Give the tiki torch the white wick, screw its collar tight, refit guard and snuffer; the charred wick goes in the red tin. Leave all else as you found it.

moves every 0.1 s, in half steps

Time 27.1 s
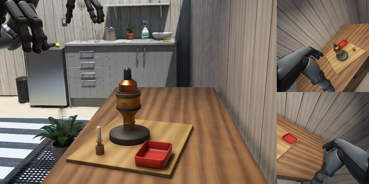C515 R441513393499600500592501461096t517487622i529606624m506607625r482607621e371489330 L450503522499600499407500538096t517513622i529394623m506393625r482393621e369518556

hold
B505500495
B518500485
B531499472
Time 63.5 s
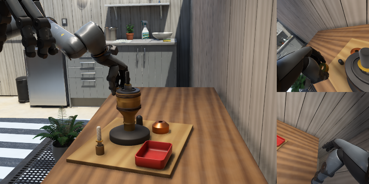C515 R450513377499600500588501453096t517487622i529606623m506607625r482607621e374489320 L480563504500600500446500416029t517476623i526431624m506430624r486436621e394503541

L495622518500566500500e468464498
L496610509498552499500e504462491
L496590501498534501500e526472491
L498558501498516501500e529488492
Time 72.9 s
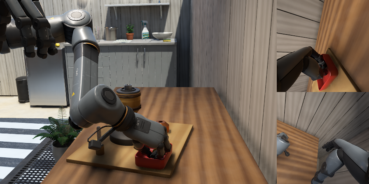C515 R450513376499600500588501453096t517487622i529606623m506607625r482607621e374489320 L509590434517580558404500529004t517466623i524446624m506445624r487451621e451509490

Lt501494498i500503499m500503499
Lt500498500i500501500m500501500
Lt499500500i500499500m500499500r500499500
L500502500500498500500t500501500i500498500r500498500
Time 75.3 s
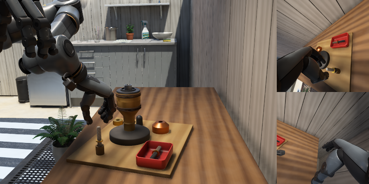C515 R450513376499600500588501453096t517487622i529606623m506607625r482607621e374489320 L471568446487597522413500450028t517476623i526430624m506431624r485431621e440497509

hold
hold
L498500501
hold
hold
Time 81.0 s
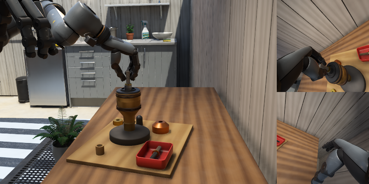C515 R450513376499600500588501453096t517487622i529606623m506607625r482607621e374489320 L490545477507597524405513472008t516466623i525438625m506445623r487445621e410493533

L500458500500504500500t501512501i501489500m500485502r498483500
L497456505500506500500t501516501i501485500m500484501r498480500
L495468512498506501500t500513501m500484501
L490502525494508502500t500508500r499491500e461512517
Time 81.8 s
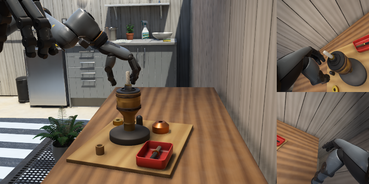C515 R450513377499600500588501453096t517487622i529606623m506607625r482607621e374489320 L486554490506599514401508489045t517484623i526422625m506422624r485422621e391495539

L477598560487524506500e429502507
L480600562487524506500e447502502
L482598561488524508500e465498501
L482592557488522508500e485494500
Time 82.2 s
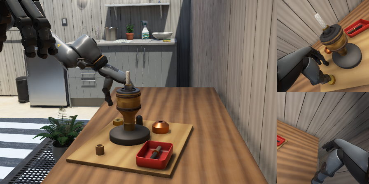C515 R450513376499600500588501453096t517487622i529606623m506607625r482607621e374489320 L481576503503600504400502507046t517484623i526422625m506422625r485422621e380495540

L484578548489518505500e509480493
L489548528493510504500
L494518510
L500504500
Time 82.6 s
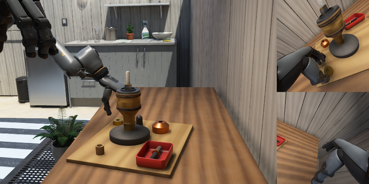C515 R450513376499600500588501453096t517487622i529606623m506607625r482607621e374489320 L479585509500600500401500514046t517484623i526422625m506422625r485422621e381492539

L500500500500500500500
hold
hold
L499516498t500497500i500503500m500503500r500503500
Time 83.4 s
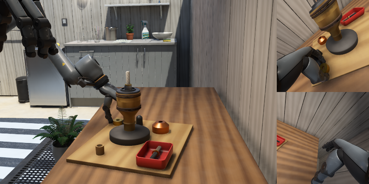C515 R450513376499600500588501453096t517487622i529606623m506607625r482607621e374489320 L479593508500600500401500514035t517479624i526428625m506428625r485428621e386494540

Lt500496500i500505500m500505500r501506500e504502499
L500502500500500500500t500496500i500505500m500505500r501506500
Lt500499500i500501500m500501500
Lt501495499i500502499
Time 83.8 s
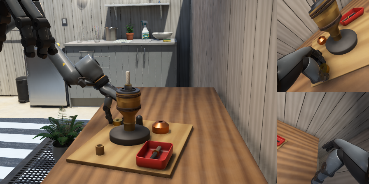C515 R450513376499600500588501453096t517487622i529606623m506607625r482607621e374489320 L479593508500600500401500515031t516479624i526431625m506432625r486436621e386494540

Lt501490498i500504499m500501499
L498498501500498500500t501488498i500506499m500502499
L500476500500492500500t501490498m500503499
L502446499500482500500t501490498i499508498m500505499r500501500
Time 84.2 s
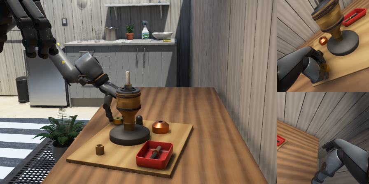C515 R450513377499600500588501453096t517487622i529606623m506607625r482607621e374489320 L479590508500600500401500510029t517476623i526431625m506431625r486436621e385493540

L501414498502464499500
L501394496502448499500
L502384493500440500500
L504380491501438502500e492504500
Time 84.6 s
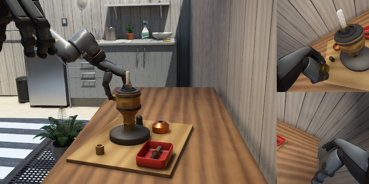C515 R450513376499600500588501453096t517487622i529606623m506607625r482607621e374489320 L479566507501600500404500471029t517477623i525431625m506432625r486437621e377490538

L506380484502436501500e518510505
L510382476502434501500e552512507
L514392467501436502500
L519404457500442500500
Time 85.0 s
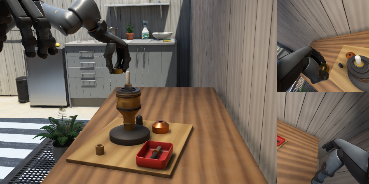C515 R450513376499600500588501453096t517487622i529606623m506607625r482607621e374489320 L481541502500600500429500430029t517477623i525431625m506432625r486437621e387492539

L521430449502450499500
L523456440502458499500
L528484430501458502500
L533504423499454502500
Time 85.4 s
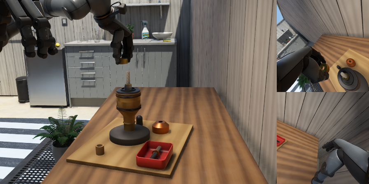C515 R450513377499600500588500453096t517487622i529606623m506607625r482607621e374489320 L487534488500600500457500410029t517477623i525431625m506432625r486437621e410492533

L528510430500462500500
L521510447500472500500e564494453
L510504470500482500500e533484468
hold
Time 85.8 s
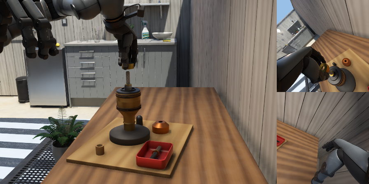C515 R450513376499600500588501453096t517487622i529606623m506607625r482607621e374489320 L491535478500600500475500403029t517477623i525431625m506432625r486437621e426491523

L498498501
hold
hold
hold
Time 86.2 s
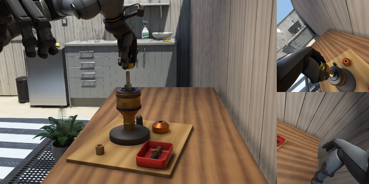C515 R450513376499600500588501453096t517487622i529606623m506607625r482607621e374489320 L491535478500600500475500403029t517477623i525431625m506432625r486437621e426490523

L499506498
L498512499499498498500
L498522499
L500528500
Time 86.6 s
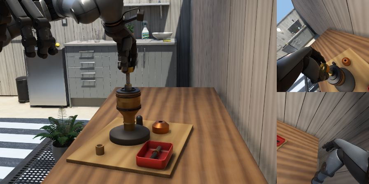C515 R450513376499600500588501453096t517487622i529606623m506607625r482607621e374489320 L491538478500600500476500403029t517477623i525431625m506432625r486437621e426491523

L500538500
L499544498
L499544498
L500536500
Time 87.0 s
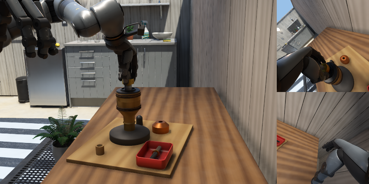C515 R450513376499600500588501453096t517487622i529606623m506607625r482607621e374489320 L491548477500600500476500403029t517477623i525431625m506432625r486437621e427492523

L498522501
L498510501i500505499
hold
hold
hold
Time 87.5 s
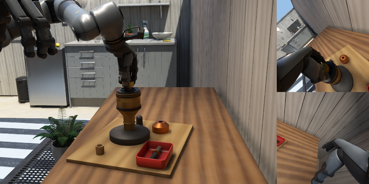C515 R450513376499600500588501453096t517487622i529606623m506607625r482607621e374489320 L491550477501600500476501403028t517477623i525432624m506432625r486437621e427493523

L498506501499546502500t501483496i499508498m500505498
L498506501499590502500t501476493i499511497m500507497
L498504501500606500500i499512497m500508497
L498504501500608500500r500501500
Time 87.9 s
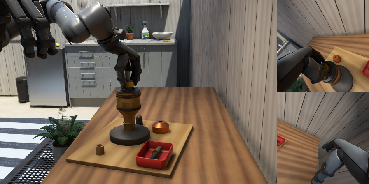C515 R450513376499600500588501453096t517487622i529606623m506607625r482607621e374489320 L491550477500600500438500422027t517476623i525433624m506432624r486437621e416493531

L500504500500608500500e405506547
L501504502500608500500
L501502502499604498500
L501502502499600498500
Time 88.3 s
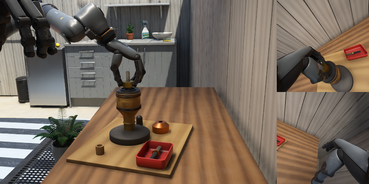C515 R450513376499600500588501453096t517487622i529606623m506607625r482607621e374489320 L491550477500600500400500501027t516476623i525433624m506431624r486438621e398494538

L502502501500594500500e474512509
L503502503500588500500
L505504503498586501500
L505504503500588500500
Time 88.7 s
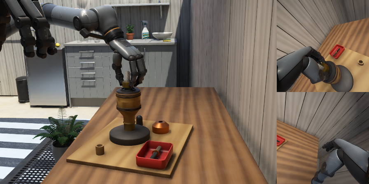C515 R450513376499600500588501453096t517487622i529606623m506607625r482607621e374489320 L490550477500600500423500564027t516476623i525433624m506432624r486438621e396496539

L505502503500590500500
L504504501500596500500
L506504500498604501500
L506504500498608501500
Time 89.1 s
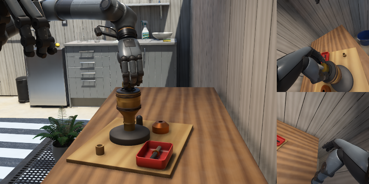C515 R450513377500600500588500453096t517487622i529606623m506607625r482607621e374489320 L490550477500600500486500599027t516476623i525433624m506432624r486438621e409495534

L504504499500608500500
L504504499500608500500e588476434
L504504499500608500500
L504504499500608500500
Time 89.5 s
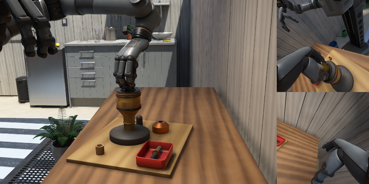C515 R450513377499600500588500453096t517487622i529606623m506607625r482607621e374489320 L490550478501600500562500578027t516475623i525432625m506432624r486438621e427490522

L503506497501608502500
L501506498502610499500
L501506498502604499500e531496456
L501506498501568502500
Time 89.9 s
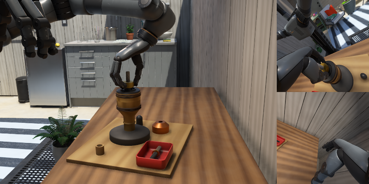C515 R450513376499600500588501453096t517487622i529606623m506607625r482607621e374489320 L491550478501600500599499510027t516476623i525433624m506432624r486438621e437490510

L501504496501526502500
hold
hold
Lt502482495i499510497m500507498
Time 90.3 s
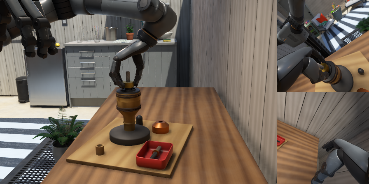C515 R450513377499600500588501453096t517487622i529606623m506607625r482607621e374489320 L491550478500600500600500499027t516476623i525433625m506432624r486438621e438489509

L498506494500498500500t501493498i500504499m500503499
Lt500501500i500499500m500499500
Lr500498500
L501504496500498500500t500501500i500498500m500498500r500497500
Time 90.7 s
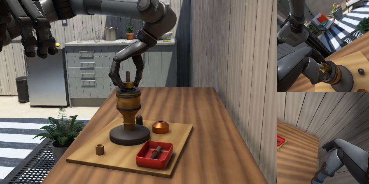C515 R450513377499600500588501453096t517487622i529606623m506607625r482607621e374489320 L490551477500600500600500500031t517478623i526431625m506431624r486438621e438490509

L501502498500490500500t500501500i500498500m500497500r500497500
L499500498500456500500t500503500i500496500m500496500r500496500
L500498500499420498500
L501498502498400499500r500496500
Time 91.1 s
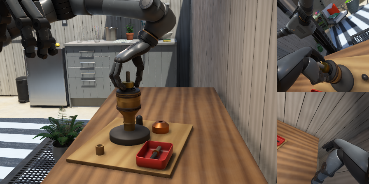C515 R450513376499600500588501453096t517487622i529606623m506607625r482607621e374489320 L491551476501600501595499532037t517480623i526427625m506427624r486433621e436490512

L499498504498394501500r499492500
L499496502500394500500
L500496500500394500500
L500496500498392499500
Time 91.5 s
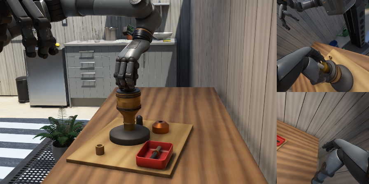C515 R450513377499600500588501453096t517487622i529606623m506607625r482607621e374489320 L491551477500600501551499586038t517481623i526426625m506426624r485426621e423492525

L498498501498392499500
L499498502499394498500
L498498501499394498500e416524542
L498498499498400499500
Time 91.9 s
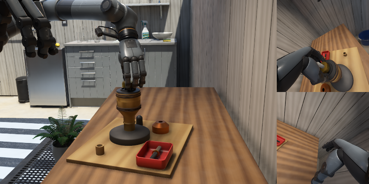C515 R450513377499600500588501453096t517487622i529606623m506607625r482607621e374489321 L491551478499600501463499593038t517481623i526426625m506426624r485425621e404496537

L499498498498408499500
L499500498499412498500e456502512
L499500496499414498500
L499498496499414498500
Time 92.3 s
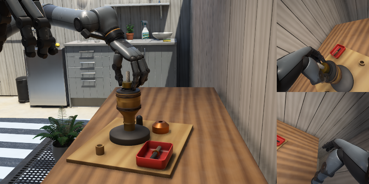C515 R450513376499600500588501453096t517487622i529606623m506607625r482607621e374489320 L491551477499600500417500555038t517481623i526426625m506426624r485425621e395496539

L499500498500410500500
L499500498500406500500
L500500500500400500500
L500502500500396500500
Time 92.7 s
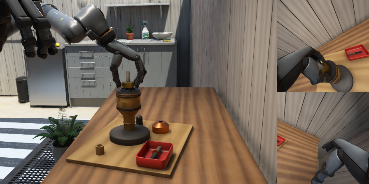C515 R450513376499600500588501453096t517487622i529606623m506607625r482607621e374489320 L491551477500600499402499479038t517481623i526426625m506426624r485425621e401494537

L502502499502394499500
L500500500502392501500
L500500500501392502500
L500500500501398502500e580496443
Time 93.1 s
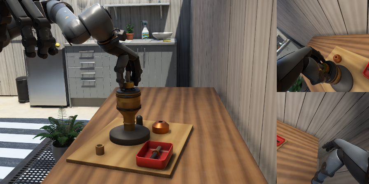C515 R450513376499600500588501453096t517487622i529606623m506607625r482607621e374489320 L491551477501600499448499414038t517481623i526426625m506426624r485425621e421493528

L498500499502434501500
L498498499502476501500
hold
hold
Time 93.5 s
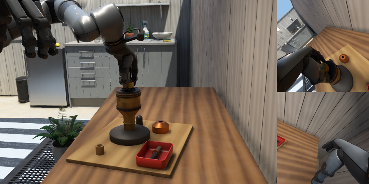C515 R450513376499600500588501453096t517487622i529606623m506607625r482607621e374489320 L491551477501600500476500403038t517481623i526426625m506426624r485425621e427493523

hold
hold
L500500500t500495500i500505500m500504500r501506500
L499500502500502500500t500489500i499510500m500510500r501511500
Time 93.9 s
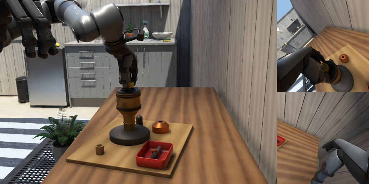C515 R450513376499600500588501453096t517487622i529606623m506607625r482607621e374489320 L491551477500600500475500403036t517480623i526427625m506427624r485427621e427493523

Lt500488500i499511500m500511500r501512500
L499500502500508500500t500498500i500499500m500497500r500502499
L499502502500544500500t501489497i500503498m500498499
L499502502500582500500t502480494i499508497m500501498r500497500
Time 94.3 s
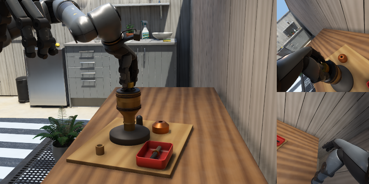C515 R450513376499600500588501453096t517487622i529606623m506607625r482607621e374489320 L491551477500600500461500408031t517478624i526431625m506430624r486434621e424493525

L499500502500602500500t502478493i499510496m500504498
L499498504499608498500t502477493i499513496m500507498
L499498504499608498500t502478494r500503500
L501498504499606498500i499514497e412510535
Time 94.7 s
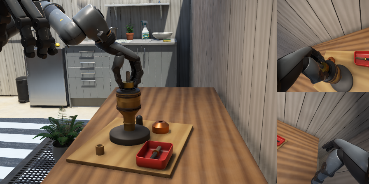C515 R450513376499600500588501453096t517487622i529606623m506607625r482607621e374489320 L491551477500600500407500463028t517475623i526431624m506431624r486434621e405493535

L501498504499604498500
L501498504499600498500
L504498505499594498500
L504498505500588500500e497512503
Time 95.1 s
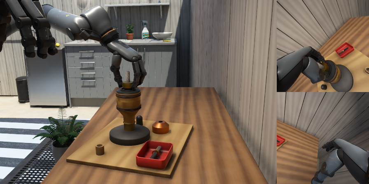C515 R450513376499600500588501453096t517487622i529606623m506607625r482607621e374489320 L490551477500600500407500537028t517475623i526431625m506430624r486436621e395495539

L504498505500584500500
L505498505500586500500
L505498503498590501500
L505498503498596501500
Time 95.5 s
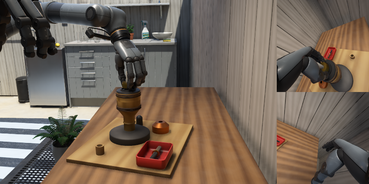C515 R450513376499600500588501453096t517487622i529606623m506607625r482607621e374489320 L490551477500600501449499586028t517475623i526431625m506430624r486436621e401496538

L504498501500604500500
L504500499500608500500
L504500499498608501500
L502500499498606501500t500479494i499515496e586480437
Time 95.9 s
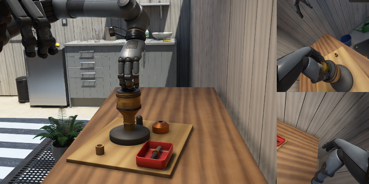C515 R450513377499600500588501453096t517487622i529606623m506607625r482607621e374489321 L490551478500600500526500596028t517474623i526431625m506430624r486436621e419493529

L501500498500608500500
L501500498502608499500
L501500496500608500500e559490434
L499500496500608500500
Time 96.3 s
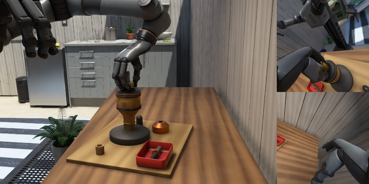C515 R450513377499600500588501453096t517487622i529606623m506607625r482607621e374489320 L491551478501600500583500556028t515475623i526431625m506430624r486436621e433490515

L499500496502604499500
L499500496502568501500t504478494
hold
L497500497500504500500
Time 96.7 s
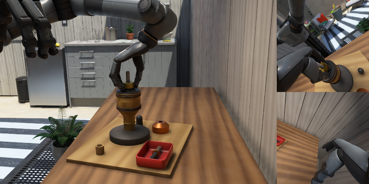C515 R450513376499600500588501453096t517487622i529606623m506607625r482607621e374489320 L491551477500600500600500499028t516475623i525432625m506430624r486436621e438490509

hold
Lt503482495i499511497m500506498
L499500496t501493499i500504499m500502500
Lt500501500i500499500m500499500
